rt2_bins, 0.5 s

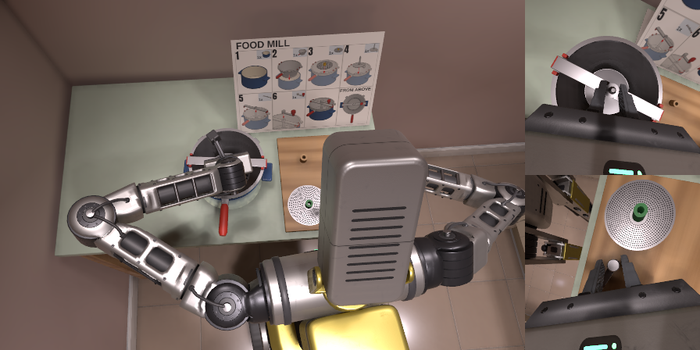R 261 -127 36, -16 43 -89, 94 35 0, 30. L 420 181 153, 54 3 -84, 5 -100 0, 22. Base. Camera 3 175 1149, 34 -8 -94, -19 -98 1

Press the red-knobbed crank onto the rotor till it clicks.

0 128 128 128 128 128 128 254 128 128 128 128 128 128 162 128 128 128
